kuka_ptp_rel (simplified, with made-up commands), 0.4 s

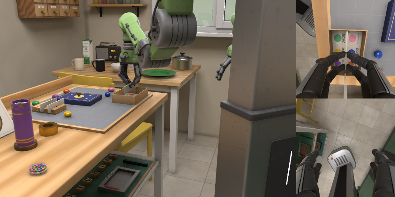R joints 16 -38 65 93 110 161 -153, 367 -272 105, 4 2 -100, -40 -91 -3, 126, tips 18 -74 147, 18 74 147, -18 74 147, -18 -74 147. L joints -5 2 46 64 121 147 -8, 529 158 81, -1 0 -100, 68 73 -1, 0, tips 18 7 146, 18 -6 146, -18 -7 146, -18 7 146. Torso joints 759. Base. Camera -620 578 377, 88 -38 -29, -40 -92 0

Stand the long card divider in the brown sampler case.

L: PTP_REL {A1 0.01, A2 0.48, A3 -2.27, A4 0.79, A5 1.76, A6 -2.22, A7 1.75}
L: GRIP(0.5)
